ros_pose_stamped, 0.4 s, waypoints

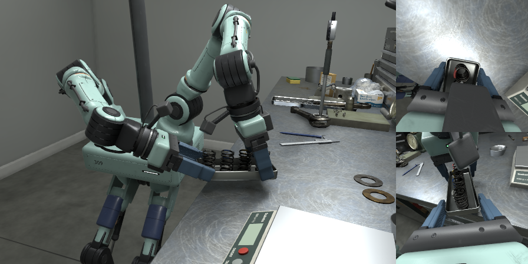R 317 372 45, -39 83 -39, 90 43 0, 75. L 264 485 44, -15 31 -94, 90 43 0, 75. Camera 946 559 337, -90 -29 -31, -32 95 4
right_pose: {position: {x: 0.3170, y: 0.3716, z: 0.0449}, orientation: {x: -0.446, y: -0.706, z: -0.295, w: 0.464}}
right_gripper: {position: 0.0747}
left_pose: {position: {x: 0.2640, y: 0.4852, z: 0.0439}, orientation: {x: -0.526, y: -0.832, z: -0.094, w: 0.150}}
left_gripper: {position: 0.0747}

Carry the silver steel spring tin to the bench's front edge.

right_pose: {position: {x: 0.3306, y: 0.3645, z: 0.0207}, orientation: {x: -0.446, y: -0.706, z: -0.295, w: 0.465}}
right_gripper: {position: 0.0640}
left_pose: {position: {x: 0.2776, y: 0.4788, z: 0.0197}, orientation: {x: -0.528, y: -0.831, z: -0.092, w: 0.147}}
left_gripper: {position: 0.0640}
